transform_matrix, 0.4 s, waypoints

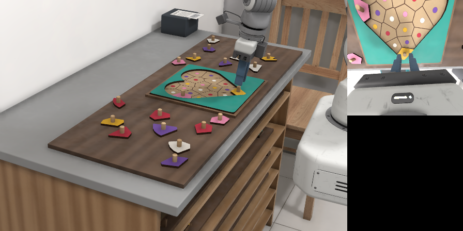R 393 -202 59, 12 -1 -99, 0 -100 1, 20. Camera 41 1165 617, 33 -84 -44, -92 -39 4
matrix: 0.992 0.000 0.125 0.393 0.001 -1.000 -0.005 -0.202 0.125 0.005 -0.992 0.059; gripper: 0.020

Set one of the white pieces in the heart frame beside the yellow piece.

matrix: 0.971 -0.231 0.064 0.434 -0.231 -0.973 -0.017 -0.330 0.066 0.002 -0.998 0.068
